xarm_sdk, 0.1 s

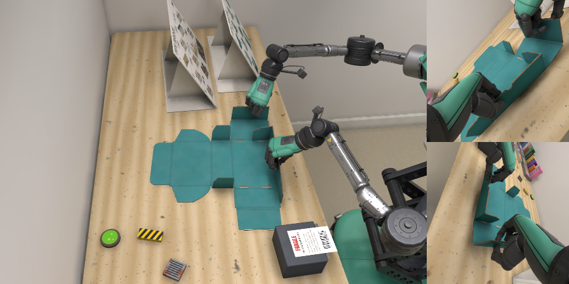R 632 -228 72, 13 -14 -98, 34 94 -9, 0, tips 16 31 109, 20 46 106, 6 47 67, -10 41 58, -21 40 52. L 582 -21 57, 5 -1 -100, -98 19 -5, 0, tips 15 -36 122, 21 -49 125, 4 -47 124, -12 -47 122, -27 -49 109. Base. Camera 769 789 1001, 1 -68 -73, -100 -4 2
right.set_servo_cartesian([632.4, -227.7, 71.7, -174.7, 9.7, 160.8])
right.set_gripper_position(1)
right.move_thumb(16.2, 31.2, 109.1)
right.move_index(20.1, 46.1, 106.1)
right.move_middle(6.3, 46.6, 67.5)
right.move_ring(-9.7, 40.5, 57.7)
right.move_little(-21.4, 40.2, 52.4)
left.set_servo_cartesian([581.6, -21.1, 57.1, -177.3, -0.2, -100.8])
left.set_gripper_position(0)
left.move_thumb(14.8, -36.2, 122.4)
left.move_index(21.0, -49.3, 125.1)
left.move_middle(3.6, -46.5, 123.6)
left.move_ring(-12.3, -47.3, 121.8)
left.move_little(-27.4, -49.3, 109.1)
base.move(0.0, 0.0, 0.0)

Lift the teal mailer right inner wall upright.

right.set_servo_cartesian([633.6, -196.8, 89.6, -168.7, 10.8, 161.9])
right.set_gripper_position(0)
right.move_thumb(18.4, 42.8, 100.0)
right.move_index(23.1, 35.1, 96.7)
right.move_middle(6.3, 45.5, 65.4)
right.move_ring(-9.8, 41.0, 57.1)
right.move_little(-20.9, 40.0, 52.4)
left.set_servo_cartesian([581.1, -22.5, 50.1, -177.7, -0.3, -101.1])
left.move_thumb(15.1, -62.3, 110.5)
left.move_index(18.4, -27.5, 113.3)
left.move_middle(4.6, -40.8, 120.3)
left.move_ring(-12.3, -47.2, 121.8)
left.move_little(-27.3, -49.2, 109.1)
